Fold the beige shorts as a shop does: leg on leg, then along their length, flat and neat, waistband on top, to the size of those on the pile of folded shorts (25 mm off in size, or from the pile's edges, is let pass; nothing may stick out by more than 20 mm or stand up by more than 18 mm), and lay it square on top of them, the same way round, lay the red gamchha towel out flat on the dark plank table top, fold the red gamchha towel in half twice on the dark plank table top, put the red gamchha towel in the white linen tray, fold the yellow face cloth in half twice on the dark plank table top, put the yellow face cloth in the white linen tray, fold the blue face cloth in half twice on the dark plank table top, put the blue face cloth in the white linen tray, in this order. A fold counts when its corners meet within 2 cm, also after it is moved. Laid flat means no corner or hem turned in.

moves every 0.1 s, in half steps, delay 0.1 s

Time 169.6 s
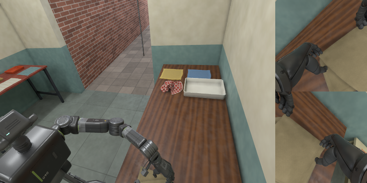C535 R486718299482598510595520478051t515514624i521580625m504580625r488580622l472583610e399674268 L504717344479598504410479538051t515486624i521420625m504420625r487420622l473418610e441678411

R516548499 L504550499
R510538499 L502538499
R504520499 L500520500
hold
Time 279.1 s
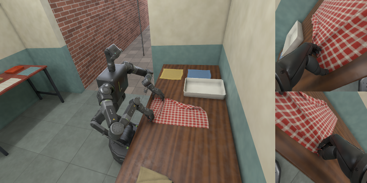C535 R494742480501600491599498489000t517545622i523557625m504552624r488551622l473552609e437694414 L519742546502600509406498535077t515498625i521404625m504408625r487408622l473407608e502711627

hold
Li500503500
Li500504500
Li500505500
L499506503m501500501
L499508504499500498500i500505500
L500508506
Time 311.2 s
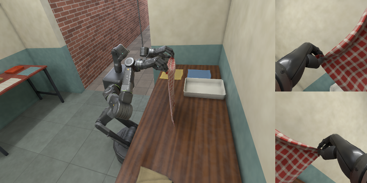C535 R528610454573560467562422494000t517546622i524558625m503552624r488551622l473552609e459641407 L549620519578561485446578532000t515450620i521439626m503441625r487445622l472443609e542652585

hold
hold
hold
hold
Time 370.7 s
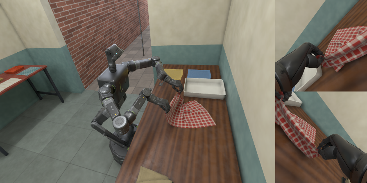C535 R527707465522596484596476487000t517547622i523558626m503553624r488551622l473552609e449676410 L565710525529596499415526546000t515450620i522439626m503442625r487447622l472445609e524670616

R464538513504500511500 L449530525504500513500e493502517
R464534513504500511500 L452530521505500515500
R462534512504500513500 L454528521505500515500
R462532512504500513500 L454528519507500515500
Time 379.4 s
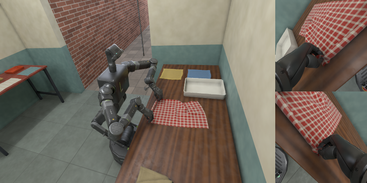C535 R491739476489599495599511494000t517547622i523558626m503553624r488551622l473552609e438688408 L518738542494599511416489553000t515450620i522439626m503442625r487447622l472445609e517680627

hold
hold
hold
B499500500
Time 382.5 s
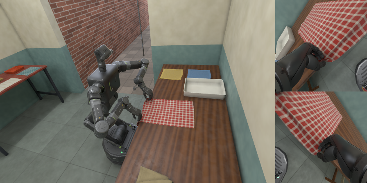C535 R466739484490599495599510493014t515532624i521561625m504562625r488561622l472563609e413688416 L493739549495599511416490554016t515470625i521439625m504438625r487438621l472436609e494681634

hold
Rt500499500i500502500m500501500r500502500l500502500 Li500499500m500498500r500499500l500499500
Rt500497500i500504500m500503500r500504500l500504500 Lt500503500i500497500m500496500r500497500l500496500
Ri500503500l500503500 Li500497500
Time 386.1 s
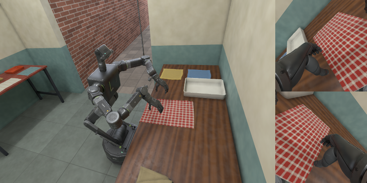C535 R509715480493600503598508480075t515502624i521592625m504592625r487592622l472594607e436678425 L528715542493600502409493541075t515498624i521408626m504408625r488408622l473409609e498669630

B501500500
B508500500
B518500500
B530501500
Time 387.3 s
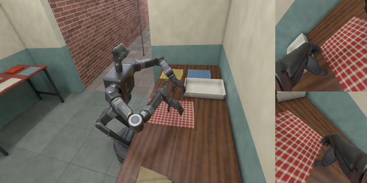C535 R549715468493600503598507480075t515502624i521592625m504592625r487592622l473594607e476678413 L569715530493600502409493540075t515498624i521408626m504408625r488408622l473409609e538670618

B534501500
B523501500
B512500500
hold
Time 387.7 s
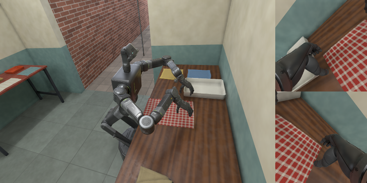C535 R563715464493600503598507480075t515502624i521592625m504592625r487592622l473594607e490678408 L583715526493600502409493540075t515498624i521408626m504408625r488408622l473409609e552669614

hold
hold
hold
hold
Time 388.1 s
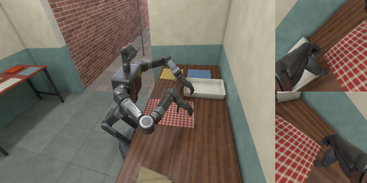C535 R563714464494600503598507480075t515502624i521592625m504592625r487592622l473594607e491678408 L583714526493600502409493540075t515498624i521408626m504408625r488408622l473409609e553669614

hold
hold
hold
hold
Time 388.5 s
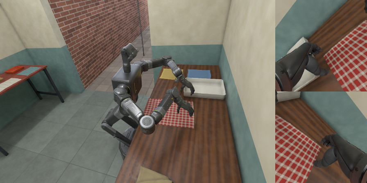C535 R564715464493600503598507480075t515502624i521592625m504592625r487592622l473594607e491678408 L584715525493600502409493540075t515498624i521408626m504408625r488408622l473409609e553670613

hold
R500500500 L498500501
R502510499500502500500 L497510499500498500500
R506524498500504500500 L496524495500496500500
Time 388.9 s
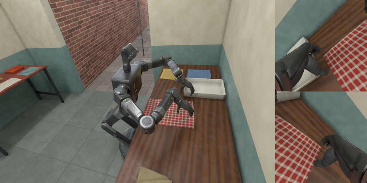C535 R564715464493600503598507480075t515502624i521592625m504592625r487592622l473594607e491678408 L583715525493600502409493540075t515498624i521408626m504408625r488408622l473409609e553670613

R510542497500506500500 L498542492500494500500
R511554496500508500500 L498554492500492500500
R511560496499508498500 L498560492500492500500
R510562499499506498500 L498562494499494498500
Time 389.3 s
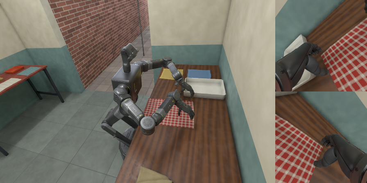C535 R566724463493600503597507475075t515502624i521592625m504592625r487592622l473594607e491682409 L583724524493600501407493536075t515498624i521408626m504408625r488408622l473409609e553673612

R506562498500504500500 L499562496499496498500
R502560499 L497560499e496524495
R499550498 L497548499
R498536501 L498536501
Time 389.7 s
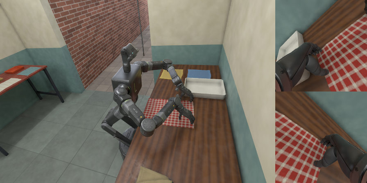C535 R568736463493600503596508473075t515502624i521592625m504592625r487592622l473594607e491688411 L583736523493600501406493534075t515498624i521408626m504408625r488408622l473409609e553680610

R498520501 L498520501
hold
R498498501
hold
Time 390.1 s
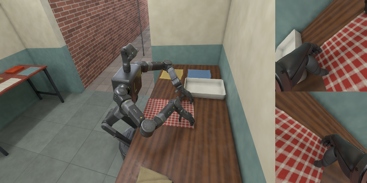C535 R567740463493600503596507473075t515502624i521592625m504592625r487592622l473594607e490690412 L583740523493600501406493534075t515498624i521408626m504408625r488408622l473409609e552682610

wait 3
R498500501 L498500501
R498502501 L498502501
R498504501 L498504501
R498504501 L498504501
R498504501 L498504501
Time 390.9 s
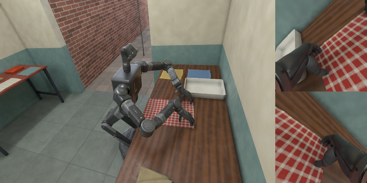C535 R567741463493600503596507473075t515502624i521592625m504592625r487592622l473594607e490691412 L583741523493600501406493534075t515498624i521408626m504408625r488408622l473409609e552682610

R498504501 L498504501
L498506501
hold
R496504501m500501501 L496504501m501500501
hold
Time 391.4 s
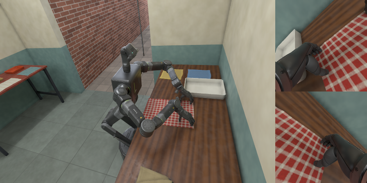C535 R568741463494600503596506473075t515502624i521592625m504591625r487592622l473594607e490691412 L583741523494600501406494534075t515498624i521408626m504408625r488408622l473409609e552682610

Rm500502501
hold
Lm500499501
R501504497 L501504497
R510504492 L511504494
R518504490 L520504489
R522504489m500504500 L523504488
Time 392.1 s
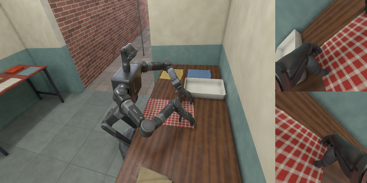C535 R568741463494600503596506473075t515502624i521592625m504590625r487592622l473594607e490691412 L584741523494600501406494534074t515499624i521408626m504410625r488408622l473409609e552682609

R522504489 L525504488m501496501
R522504489 L524504490
R522504489m500505501 L523504488m500495500
R522504489 L523504488m500494500
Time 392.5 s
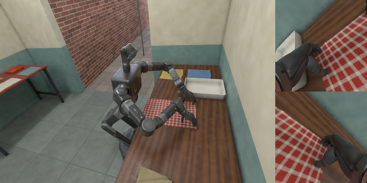C535 R572741461494600503596506473075t515502624i521592625m504591625r487592622l473594607e492690413 L589741521494600501406494534074t515499624i521408626m505411625r488408622l473409609e554682606

R521504487 L525504488
R521504487 L524504490m500494501
R522506489 L523504488
R522506489 L523504488m499495501
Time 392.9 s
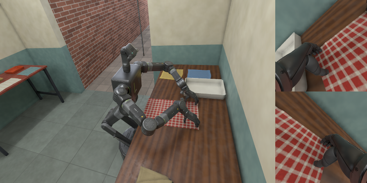C535 R577741458494600503596506473075t515502624i521592625m504592625r487592622l473594607e493690414 L594741518494600501406494534075t515499624i521408626m505409625r488408622l473409609e555682603

R522504489 L523504488
R521504487 L524504490
R522504489 L524504490
R522506489m499505501 L524504490
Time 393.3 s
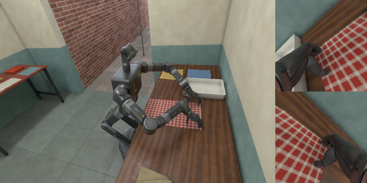C535 R581741456494600503596506473075t515502624i521592625m504592625r487592622l473594607e495690416 L599741516494600501406494534075t515499624i521408626m504408625r488408622l473409609e555682600

R522504489 L523506488
R520504489 L523504488
R519504488 L523504488
R522506489 L523504488
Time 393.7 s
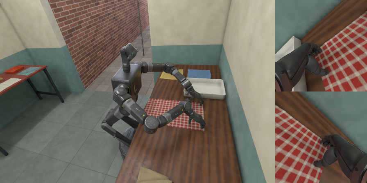C535 R586741454494600503596506473076t515502624i521592625m504593626r487592622l473594607e497689417 L604741514494600501406494534075t515499624i521408626m504408625r488408622l473409609e556683596

R522506489 L524504490
R520506489 L522506491
R519504488m500503500 L522504489m501496500
R520504489 L522504489
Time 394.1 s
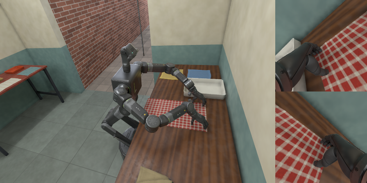C535 R590741452494600503596506473076t515502624i521592625m504593626r487592622l473594607e499689419 L609741512494600501406494534075t515499624i521408626m504408625r488408622l473409609e557683592

R522504489 L523504488
R520504489 L523504488m500497501
R520504489 L523504488
R520504489 L522504491
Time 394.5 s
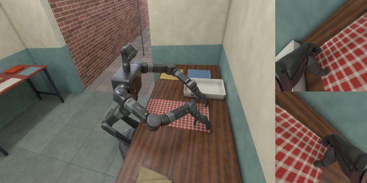C535 R594741450494600503596506473075t515502624i521592625m504592625r487592622l473594607e502689421 L613741509494600501406494534076t515499624i521408626m504407625r488408622l473409609e558683588

R521504487 L524504490m500497501
R522504489 L524504490
R520504489 L523504488
R520504489 L522504489
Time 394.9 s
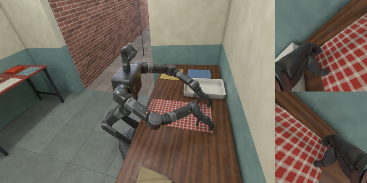C535 R599741448494600503596507473076t515502624i521592625m504592625r487592622l473594607e504688424 L618741507494600501406494534075t515499624i521408626m504408625r488408622l473409609e558683583

R516504491 L518504492
hold
hold
Lm499497500
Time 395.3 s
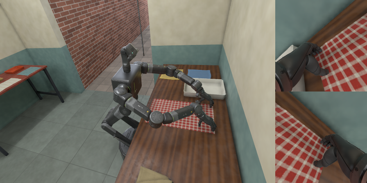C535 R602741446494600503596507473076t515502624i521592625m504592625r487592622l473594607e506687426 L622741505494600501406494534075t515499624i521408626m504408625r488408622l473409609e558682579

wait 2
R498492501m500503501 L496492501
R496478501 L496476501
R492458502500502500500 L492458502
R483444506497502499500t500501500i500499500m500499499r500499500l500499501 L483446506502500499500t500499500i500501500m501502500r500501500l499498499
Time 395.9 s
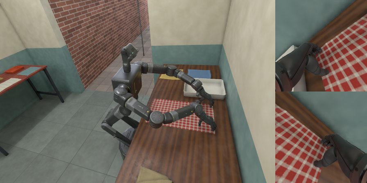C535 R602739446493600503596507473077t515502624i521592625m504595626r487592622l473594607e506687426 L622739505493600501406493534076t515499624i521408626m503405625r488408622l473409609e558682579

R467440509491504497500m500497499 L468440512506498492500t500497500m501501500r500504500l499501500
R454446515485506499500t500502500i500498500m500496499r500498500l500498501 L455444517509498489500t500490500i500504500m500502500
R446458515485508499500t501504500m501500500 L448458521511498488500t500499500i500501500m500504500r500500499l499497499
R442470517487506498500t501509500i500496500m500499500 L445470524508498491500t500495500i500503500m500503500r500499500e501482535
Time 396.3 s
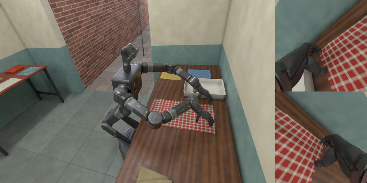C535 R596728448495600497595503469073t515503624i521590625m504592625r487591622l473592608e504683421 L616728508499600505406497533068t515493624i521411626m504407625r488411622l473413610e559677585

R442486517t501500500i500499500m500498500e479494473 L445486524504498494500t500503500i500499500m500502500
R444494516t500498500m500497500r500499500 L447494524i499500500m500501500l500498499
R444498514 L447498524i500499500
R442500515 L445500524m500501500
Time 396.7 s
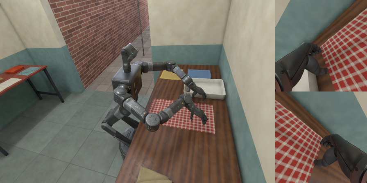C535 R585725450496600492594501467069t515505624i521589625m504590625r487590622l473592608e499682416 L606725512503600508405500532069t515495625i521411626m504410625r488410622l473411609e559675593

R440500515 L443500525
R440500517m500499500l500499500 L443502525r500501500
R439502518 L441502525i500501500m500501500e493498530
R436504517 L441504525
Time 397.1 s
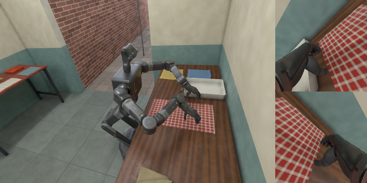C535 R573726453496600492595501467069t515505624i521589625m504589625r487590622l473591608e494684412 L595726517503600508405500532069t515495624i521411626m504411625r488411622l473412610e557676600

R436506517l500499501 L439504526
R434506517l500498501e474502483 L437508527
R432508518l500499500 L435508527
R432510518l500501500 L437510527
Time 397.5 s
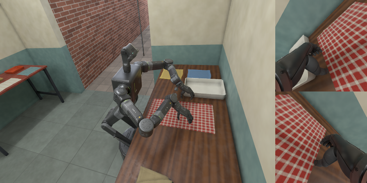C535 R561727457497600492595501467069t515505624i521589625m504589625r487590622l473590609e488685408 L583727522502600508405500532069t515495624i521411626m504411625r488411622l473412610e555677606

R444512514 L447510524
R458508512l500501500 L459508517
R477504507 L478504509
R490500503
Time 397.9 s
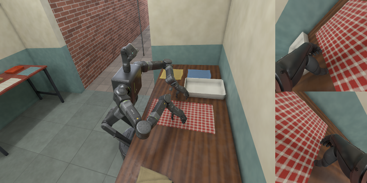C535 R550729459496600492595501467069t515505624i521589625m504589625r487590622l472591609e484687406 L573729527502600508405500532068t515495624i521411626m504411625r488411622l473412610e553679610

hold
L498498501
hold
R498502501 L498502501
R498508501 L498508501
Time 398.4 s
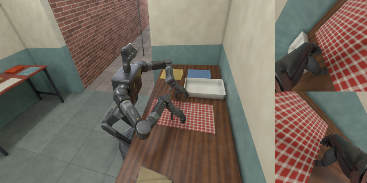C535 R550729459496600492595501467069t515505624i521589625m504589625r487590622l472591609e483687406 L573729527502600508405500532068t515495624i521411626m504411625r488411622l473412610e553679610

R497520499 L496520501501502497500
R496528499 L496528501
R496536499 L496534501e497512499
R496536499 L499536503
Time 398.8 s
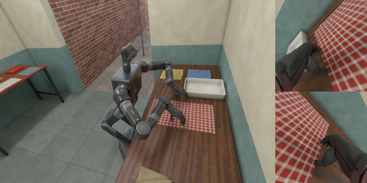C535 R550734459496600492595501467069t515505624i521589625m504589625r487590622l472591609e483689406 L573734527503600508406500533068t515495624i521411626m504411625r488411622l473412610e552681610

R498532501 L499532503
R498526501 L498526501
R498516501 L498516501
R498508501
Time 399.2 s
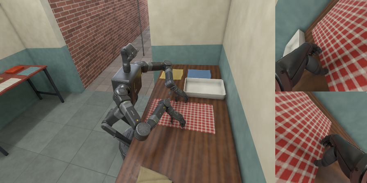C535 R550740459496600492595501467069t515505624i521589625m504589625r487590622l472591609e481692406 L572740527503600508405500533068t515495624i521411626m504411625r488411622l473412610e552683610

hold
L498498501
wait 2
R498500501 L498500501
R498504501 L498504501
R498506501 L498506501
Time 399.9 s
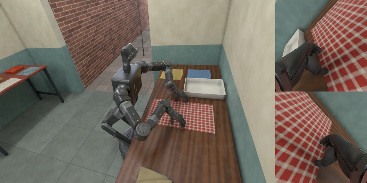C535 R550741459496600492595501467069t515505624i521589625m504589625r487590622l472591609e481692407 L572741527503600508405500533068t515495624i521411626m504411625r488411622l473412610e552684610

R498506501 L498506501
R497506499 L499508503
R497506499
Lt500499500
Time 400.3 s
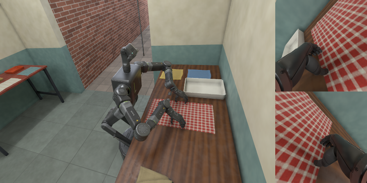C535 R550742459497600492595500467069t515505624i521589625m504589625r487590622l472591609e481693407 L572742527504600508406501533069t515496624i521412625m504411625r488411622l473412610e551685610

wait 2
R497508499t500503500i500499500m500499500r500495500l500495501 Lt500496500i500502500m500501500r500504500l499501500
R496508499t500509500i500496500m500498500r500494500l500494501 L497506503t501487500i500506500m500503500r500506500l499502500
R494506500t501522499i500488500m500494500r500495500 L495506504t501476498i500512500m500507499l499501499
R492506502499500503500t502534494i500481499m500490499r500496500l500498500 L495508504502500499500t503465494i500520499m500511499r500504500l499500499
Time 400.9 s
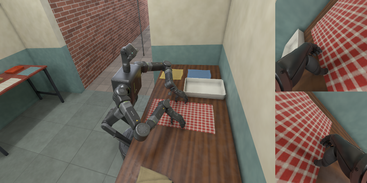C535 R550742459497600492595500468066t515507624i521589625m504588625r487586622l473586610e481693407 L572742527504600508406501533065t515492624i521412625m504412626r488414622l473416611e551685610

R492508502t502533492i500479498m500488498r500495500l500496500 L495508504t503471493i500520498m500512498r500507500l499503498
R490508503t501517496i500484498m500488499r500490500l500491500 L490508503t501487497m500511499r500511500l499508498
R490506501501500502500t500503500i500492499m500493500r500493500 L489508504501500502500t499500500i500507499m500506500r500508500l500508498
R490506501t499487504i500503501m500501501r500499500l500499500 L491506505t498513504i500496501m500498501r500501500l500499499
